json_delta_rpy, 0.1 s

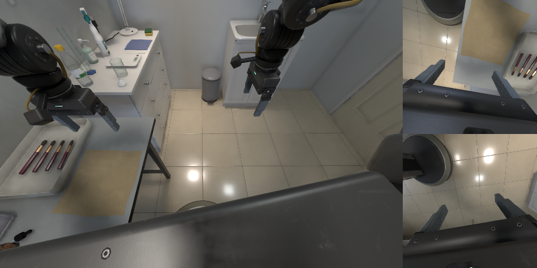R 448 -259 233, 0 0 -100, 100 -9 0, 110. L 418 251 242, 0 1 -100, 17 99 0, 110. Base. Head -11 55. Camera 119 -13 558, 56 -11 -82, -19 -98 0

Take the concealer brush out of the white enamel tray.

{"base": {"forward": 27.9, "left": 0.0, "turn_left": 0.0}}
